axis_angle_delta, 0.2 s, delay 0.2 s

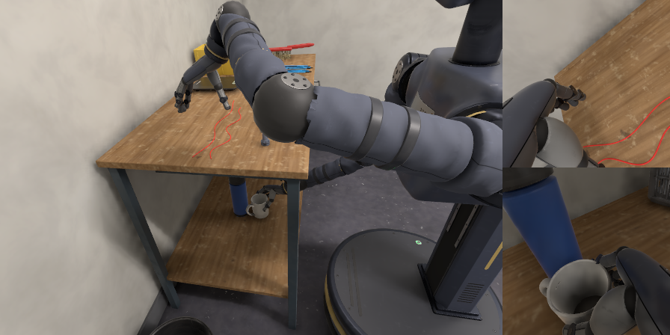R 570 -318 65, 54 52 -66, 70 -71 0, 76, tips 17 6 125, 21 103 125, 4 92 126, -13 90 122, -27 91 108. L 625 -21 676, 0 0 -100, -100 0 0, 96, tips 15 12 123, 21 -106 124, 4 -106 125, -13 -107 122, -28 -104 102. Camera 345 621 934, 21 -80 -56, -98 -20 -8

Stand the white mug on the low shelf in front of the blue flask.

right position: 0.0 0.1 -0.2; rotation: -0.55 0.82 -0.13 0.2; gripper: 8.4; thumb: 0.0 -0.6 0.0; index: 0.0 0.1 0.0; middle: 0.1 0.6 0.0; ring: 0.0 0.6 0.0; little: 0.0 0.5 -0.2
left position: 0.1 0.0 0.0
